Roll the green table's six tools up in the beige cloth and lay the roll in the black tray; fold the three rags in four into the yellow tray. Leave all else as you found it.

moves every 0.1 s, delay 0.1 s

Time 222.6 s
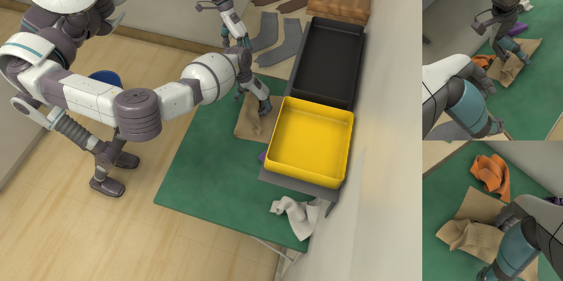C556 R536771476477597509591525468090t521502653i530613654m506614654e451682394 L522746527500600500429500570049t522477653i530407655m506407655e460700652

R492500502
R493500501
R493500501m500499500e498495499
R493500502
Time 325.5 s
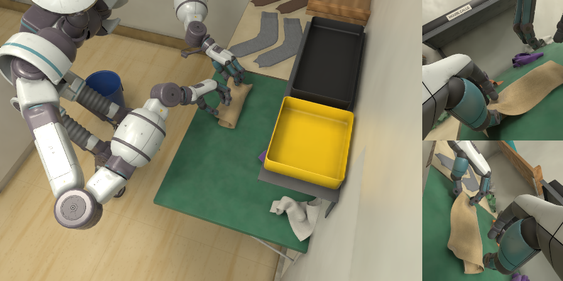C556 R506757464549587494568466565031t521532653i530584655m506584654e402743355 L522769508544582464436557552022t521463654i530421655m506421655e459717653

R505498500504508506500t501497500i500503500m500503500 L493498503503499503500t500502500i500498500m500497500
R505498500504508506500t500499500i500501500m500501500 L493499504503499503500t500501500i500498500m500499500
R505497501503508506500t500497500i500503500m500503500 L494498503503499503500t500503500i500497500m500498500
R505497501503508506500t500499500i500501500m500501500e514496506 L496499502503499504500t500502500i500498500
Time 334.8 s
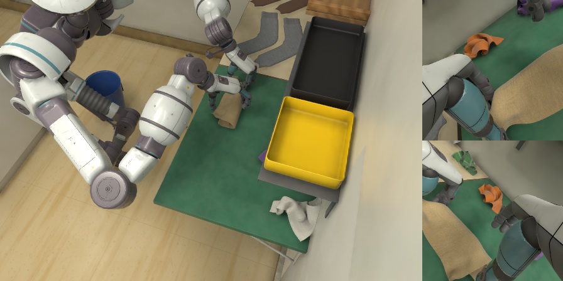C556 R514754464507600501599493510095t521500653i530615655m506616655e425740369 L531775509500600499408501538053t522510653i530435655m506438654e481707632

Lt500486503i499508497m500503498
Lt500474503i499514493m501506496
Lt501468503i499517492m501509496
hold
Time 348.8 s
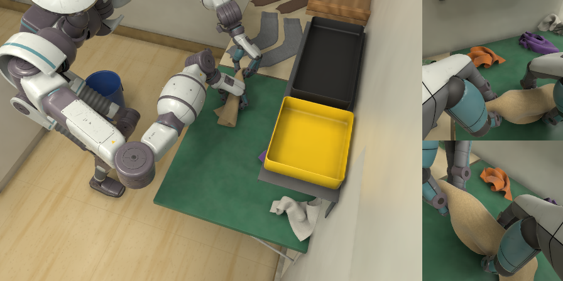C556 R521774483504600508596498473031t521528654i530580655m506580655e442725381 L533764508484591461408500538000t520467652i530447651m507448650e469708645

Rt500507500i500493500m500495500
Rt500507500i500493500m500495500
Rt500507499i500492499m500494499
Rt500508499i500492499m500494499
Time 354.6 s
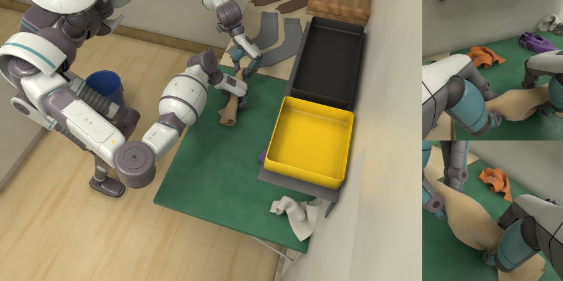C556 R523774483504600508596498473006t522538653i529565654m506565654e442725381 L533764508484591461408500538000t520467652i530447651m507448650e469708645

R500496500499500501500 L500500501498500501500
R500495500498500501500 L501500501497500501500
R500493501497500500500 L501500501497500501500
R500492501497500501500 L501499501497500501500
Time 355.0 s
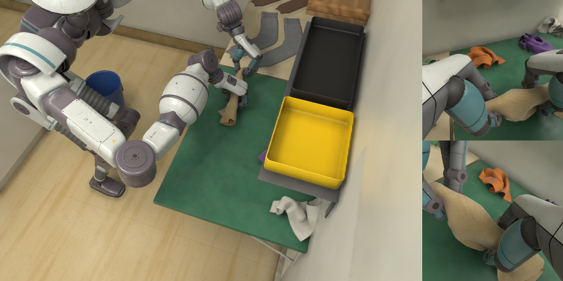C556 R523773483503600506596499473006t522538653i529565654m506565654e444723382 L533764509483589458408501538000t520467652i530447651m507448650e468709646

R500492500497500501500 L501499501496500501500
R500491500497500501500e505489504 L501499501495500501500
R500491501497500501500e505488504 L500500501496500501500
R500490501497500500500 L500500502496500501500
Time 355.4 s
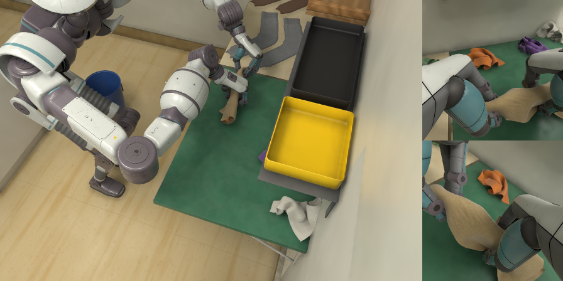C556 R523769482502600502596498473006t522538653i529565654m506565654e446719384 L534763509482586453408501538000t520467652i530447651m507448650e466709648

R500491501497500500500 L501500501496500501500
R500491500497500500500 L501499501497500501500
R501490500 L501497500497500500500
R500489500498500500500 L501495500497500500500
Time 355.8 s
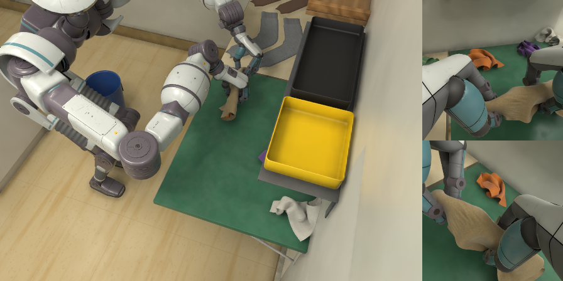C556 R523766483502600498596497473006t522538653i529565654m506565654e447717386 L534763509481584449408502538000t520467652i530447651m507448650e465710649

R500488499 L501493499497500500500
R501487499498500500500 L501491499498500500500
R502488499 L501490499498500500500
R501489499499500500500 L501490499498500500500
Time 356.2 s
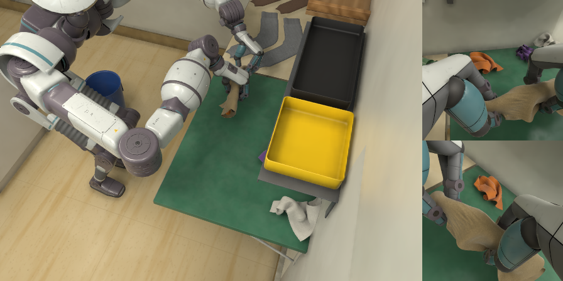C556 R523761482502600495596497473006t522538653i529565654m506565654e448714386 L534760508481582446408503538000t520467652i530447651m507448650e464710649

R500492499499500500500 L501492500
R500494500e501492501 L501494500499500500500
R501497500 L500497500
hold
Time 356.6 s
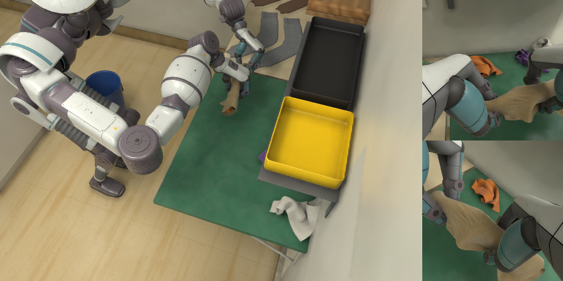C556 R523758482502600494596496473006t522538653i529565654m506565654e448711387 L535757508481581444408504538000t520467652i530447651m507448650e464709649

R500500500
hold
hold
R500497500 L500498500
R500495500499500500500 L501495500499500500500
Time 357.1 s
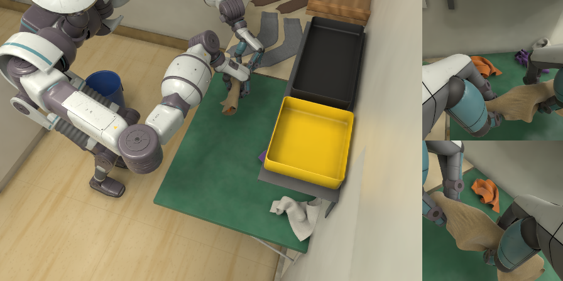C556 R524758482502600494596496473006t522538653i529565654m506565654e448711387 L534757508481581444408504538000t520467652i530447651m507448650e464709649

R501490499 L501491500
R501487499498500500500 L502489500498500501500
R502482499498500500500 L502485499498501501500
R503480500498500500500 L503483499498501501500
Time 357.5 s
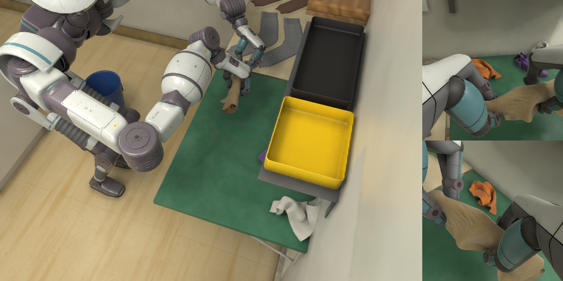C556 R524752481502600492596496473006t522538653i529565654m506565654e449708387 L535752508480579442408504538000t520467652i530447651m507448650e464709649

R503478499497500501500 L503480498497500501500
R503476498497500501500e503482504 L503479498497500501500
R504474498497500500500e502480504 L503478499497500500500e501493500
R503475498497500500500e502482504 L503477499
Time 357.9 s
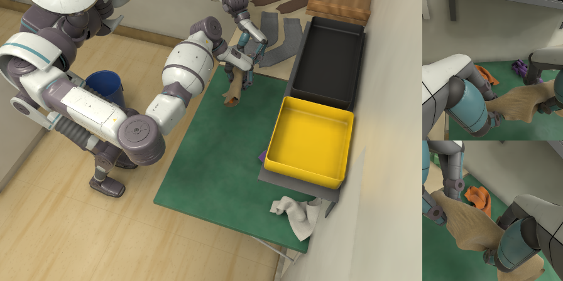C556 R526743481502599488596495474006t522538653i529565654m506565654e450702389 L536743507479577439408505538000t520467652i530447651m507448650e464707649

R503475499e502483505 L503476498498500500500
R504475499498500500500 L503478498498500500500
R505475498498500500500 L504478498498500500500
R504475498498500500500 L504477498498500500500
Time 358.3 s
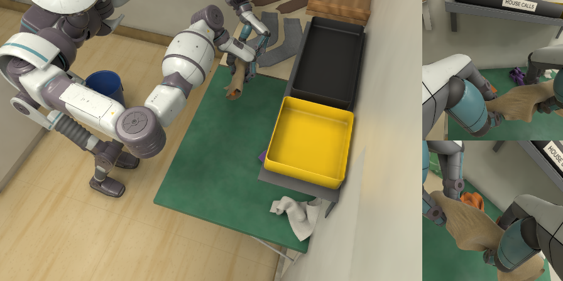C556 R527733480502599485596494474006t522538653i529565654m506565654e451695391 L538734506479575437408506538000t520466652i530447651m507448650e465705649

R504473497498500500500 L504475497498501500500
R504471497498500499500e500480505 L504473497
R505470497498501499500 L505471497498500499500
R506468497498500499500 L505470496
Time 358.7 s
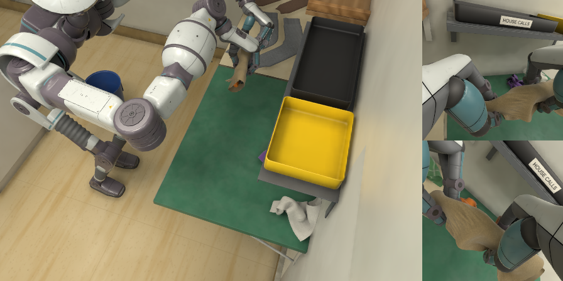C556 R529721479502598482596493473006t522538653i529565654m506565654e451688393 L540723505479574436408507538000t520466652i530447651m507448650e467703647

R506468497498500499500 L506470496498500499500e506491494
R506467497498500499500 L507469496e506490494
R506468496 L507470496498500499500e505491495
R507468496498500499500 L506470496
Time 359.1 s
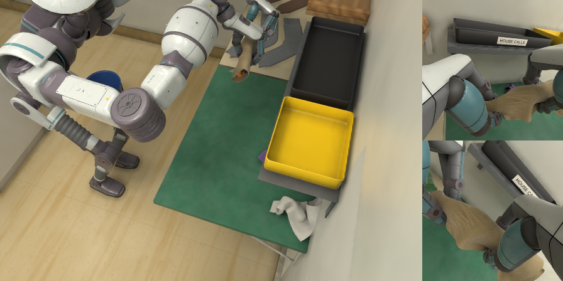C556 R532708477503598480596491474006t522538653i529565654m506565654e451680395 L543710503480572434408509538000t520466652i530447651m507448650e469699645

R507469496 L507470496
R508469496498500499500 L507470496499500500500
R508471496e498483506 L508472496499500499500
R508473496e497483505 L507474496499500499500e508491493
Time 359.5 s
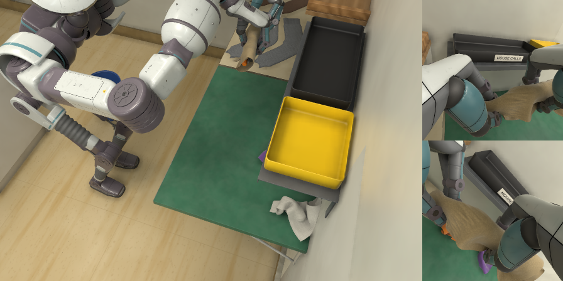C556 R535695475504597478596490474006t522538653i529565654m506565654e450674398 L546698501480572433408510538000t520466652i530447651m507448650e472696641

R508476496 L507476495e507490491
R508476496500500499500 L508477495e507490491
R509479495 L510480496
R511480494 L511481495
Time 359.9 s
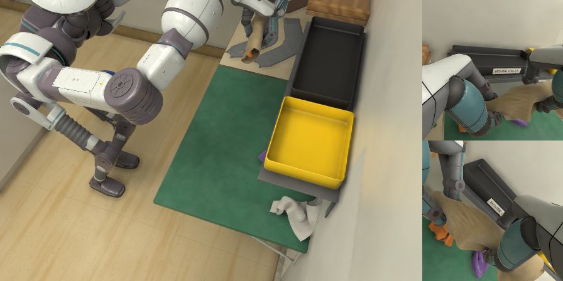C556 R539684473505597478596489474006t522538653i529565654m506565654e450668400 L550687499481571433408511538000t520466652i530447651m507448650e476692637

R512481494 L512482494
R514481494 L514481494
R514482494 L514481494
R514483494 L514483494
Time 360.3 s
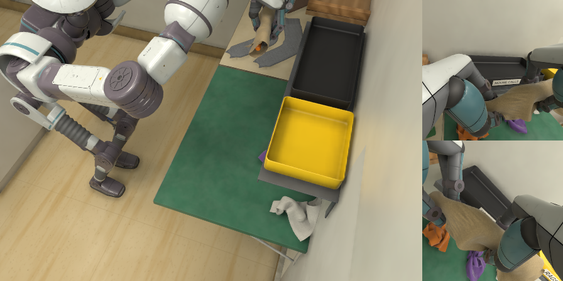C556 R544678471504597478596490474006t522538653i529565654m506565654e450665403 L555680497480571433408511538000t520466652i530447651m507448650e480690631

R513485494 L512485494
R511487495 L511488495e506493490
R508491497 L508491496e504494493
R505493498 L505494498e502496496
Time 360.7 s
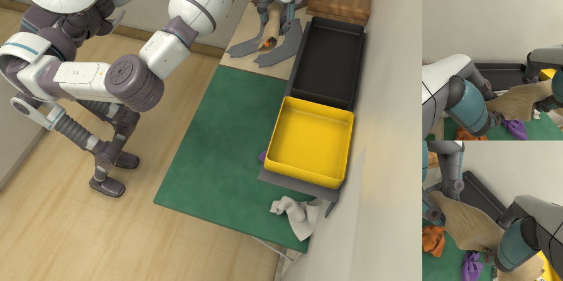C556 R549672469505597478596489474006t522538653i529565654m506565654e451663406 L559675495480571433408511538000t520466652i530447651m507448650e483687627

L503497499e501499498
L501500500
hold
hold
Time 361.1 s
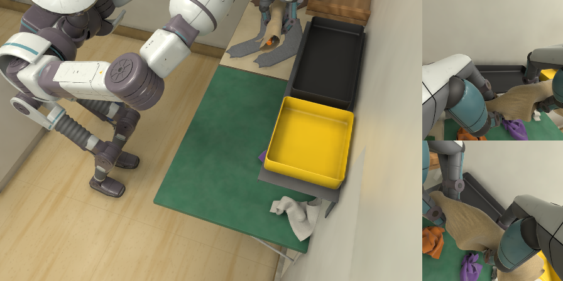C556 R549672469505597478596489474006t522538653i529565654m506565654e451663406 L560674495481571433408511538000t520466652i530447651m507448650e483686626

hold
hold
hold
R503499499 L503500499
R507499498 L507498497
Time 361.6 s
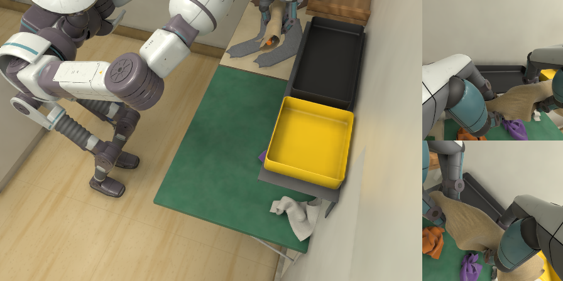C556 R549672469505597478596489474006t522538653i529565654m506565654e451663406 L560674495481571433408511538000t520466652i530447651m507448650e483687626

R513498495 L513497495501500500500
R518497493500501500500e502496508 L518496493501500499500
R522497491501501500500 L522496491502500499500
R524496491 L524495490502499499500e510491480
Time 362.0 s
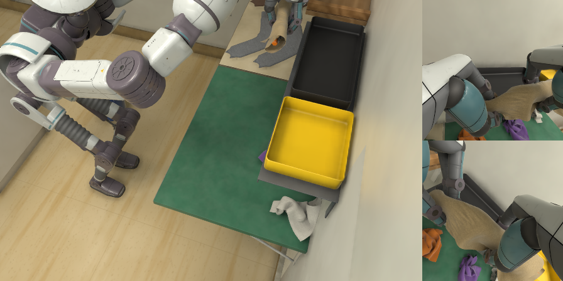C556 R555671466504597478596489473006t522538653i529565654m506565654e452662409 L566673492481572434408511538000t520466652i530447651m507448650e487685619

R526497490501500499500 L525495489502499499500e511489477
R526496490 L525495490502499499500
R524497490501500499500 L524496491502500499500
R522498492502500499500 L523497491502500498500
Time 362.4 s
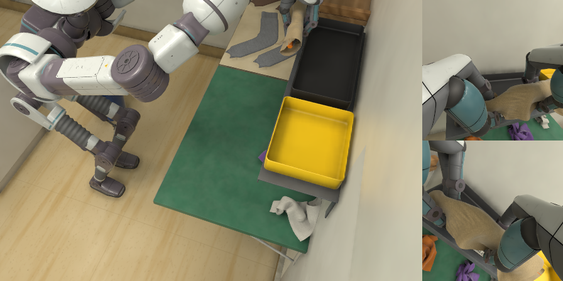C556 R566669462504598479596490473006t522538653i529565654m506565654e455663415 L576671488482574436408510538000t520466652i530447651m507448650e492682610

R520500492 L521499492502499498500
R519501493501500499500e504499510 L519500492502499498500
R519501492501500498500 L519501493503499499500
R519502493 L519501492503499499500
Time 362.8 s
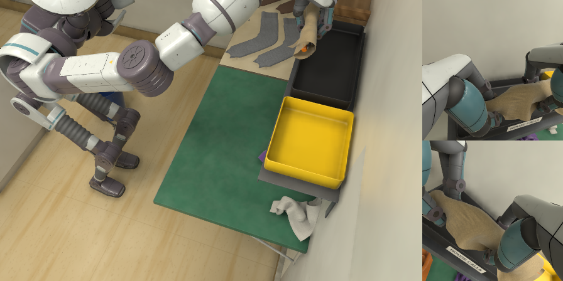C556 R574669459505598482595490472006t522538653i529565654m506565654e457663419 L585671485483577438408511538000t520466652i530447651m507448650e495680601

R518505492501500499500 L519503492502499498500
R518505493502500499500 L518504492502499498500
R516505493 L517504494502500498500e504496484
R514505495501500499500 L514503494502500499500
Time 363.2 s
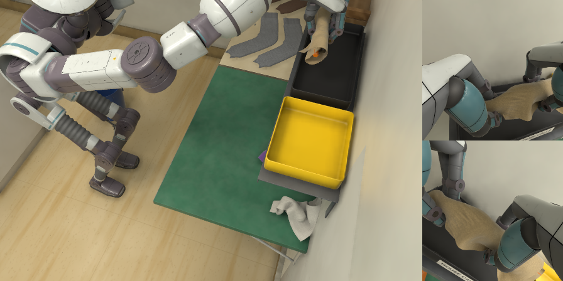C556 R582671456506599484595490472006t522538653i529565654m506565654e459665424 L593672482485579441408511538000t520466652i530447651m507448650e498679593

R510505495501500499500 L511504496502499499500
R507506497 L508506497502499499500
R505508498501500499500 L505508498502500499500
R503511499502500500500 L503510498502500500500
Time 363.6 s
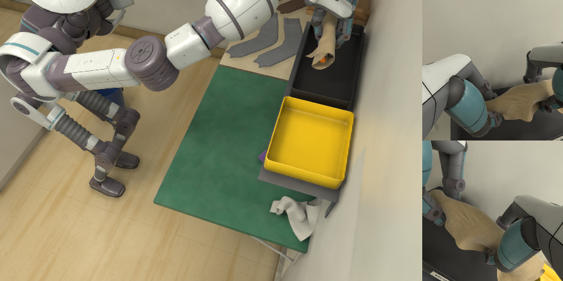C556 R586674454507599485595489472006t522538653i529565654m506565654e460667425 L598674481486581443408511538000t520466652i530447651m507448650e499679589

R502516499 L503514499502499500500
R502518499502499500500 L503517499502499500500
R501519499 L502518500502500500500
R501518499502500500500e499508490 L501516500
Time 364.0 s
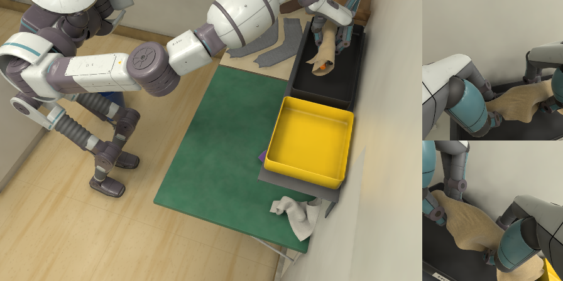C556 R587680454507599488595490472006t522538653i529565654m506565654e461671421 L599681480486583445408510538000t520466652i530447651m507448650e500681589

R501514500 L501512499501500500500
R500508500501500501500 L501509500e499500502
L500504500
hold
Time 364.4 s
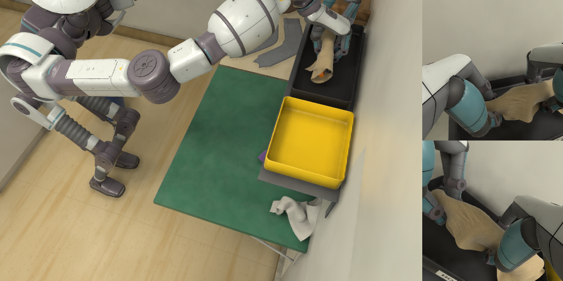C556 R587686454506599489596491472006t522538653i529565654m506565654e461673420 L599686480486583446408509538000t520466652i530447651m507448650e500682589

hold
hold
hold
hold
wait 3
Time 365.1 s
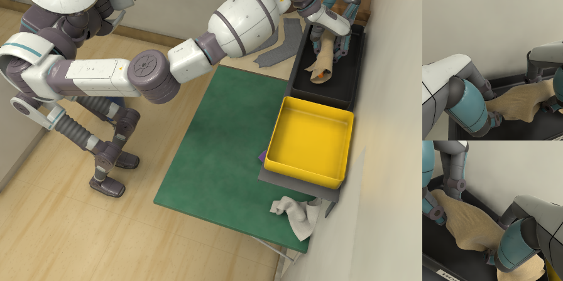C556 R587686454506599489596491472006t522538653i529565654m506565654e461673420 L599686480486583446408509538000t520466652i530447651m507448650e500682589

R500500500
R500501500 L500501500
R500502500 L500502500
R500503500 L500503500501500500500
R500504499501500500500 L500503500
R500504499 L499504500501500501500
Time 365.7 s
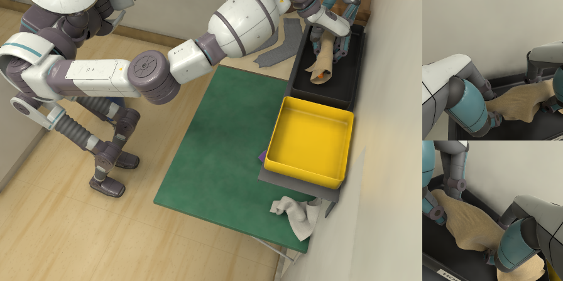C556 R587687454506599489596491472006t522538653i529565654m506565654e461674419 L599687480486584447408509538000t520466652i530447651m507448650e500682589

R500505499501500501500 L500505500501500501500
R500505500 L500505500502500500500
R500506500501500501500 L500505500
R500505500 L500504500501500500500
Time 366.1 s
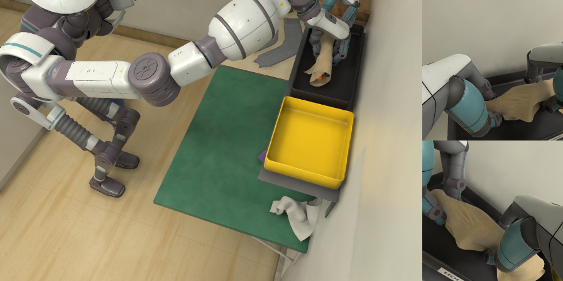C556 R587689454505599491596492472006t522538653i529565654m506565654e461675419 L599689480486585449408508538000t520466652i530447651m507448650e500682589

R500505500501500501500 L500505500501500501500
R500500500500500500500 L500499500500500500500
R500499500500500500500 L500498500500500500500
hold
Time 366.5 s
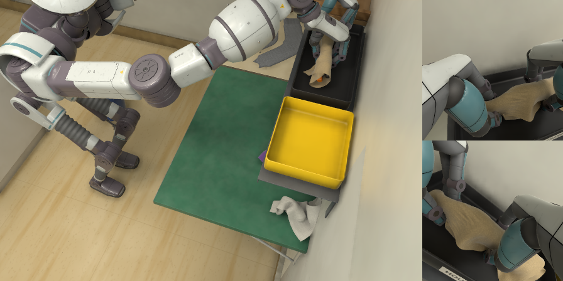C556 R587690454505600491596493472006t522539653i529565654m506565654e461676419 L599689480486585449408508538000t520466652i530447651m507448650e500682589

hold
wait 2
R500499500 L500500500501500500500
R500498500t500515497i500493498m500496498
R499497499t500507499i500503500m500504500
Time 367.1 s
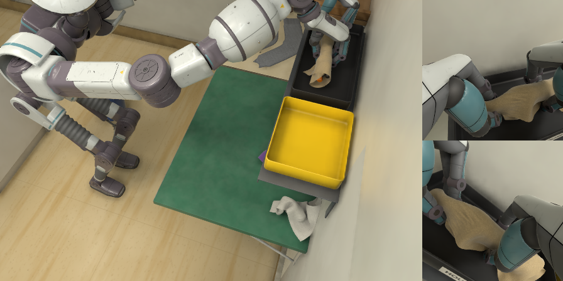C556 R587690454505600492596493472006t522539653i529565654m506565654e461676419 L599689480486585450408507538000t520466652i530447651m507448650e500682588

R499497499t499505500i500507500m500507500
Rt499501500i500511500m500510500
Rt499495500i500514500m500513499
Rt499493500i500513500m500512499
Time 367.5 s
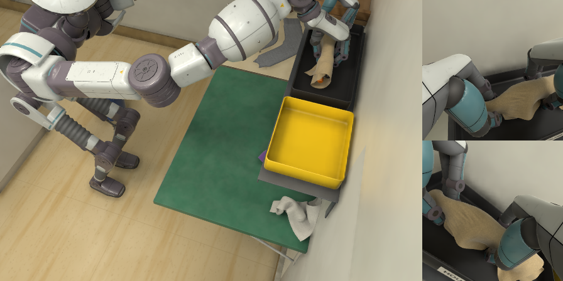C556 R587689454505600492596493472013t522541653i530574654m506575655e461675419 L599689480486585450408507538000t520466652i530447651m507448650e500682588

Rt499494500i500506500
Rt500496500i500500501
Rt500497500i500499500
Rt500499500m500498501
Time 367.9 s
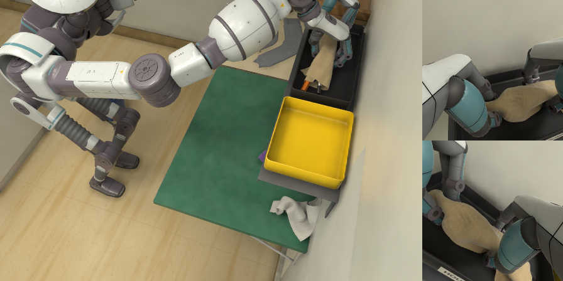C556 R587689454505600492596493472030t521533653i530582655m506585654e461675419 L599689480486585450408507538000t520466652i530447651m507448650e500682588

R499499500t500499500i500502500m500500501
Ri500502500
Rt500499500i500502500
R499500501t500498500i500503500m500502500 L499501501
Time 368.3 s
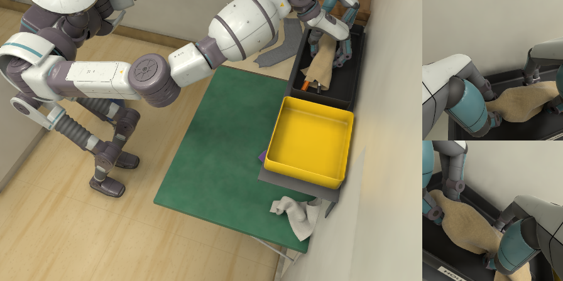C556 R587689454505600492596493472031t521532653i530584655m506584655e461675418 L599689480486585450408507538000t520466652i530447651m507448650e500682588

hold
hold
Rt500499500
Rt500497500i500502500m500502500
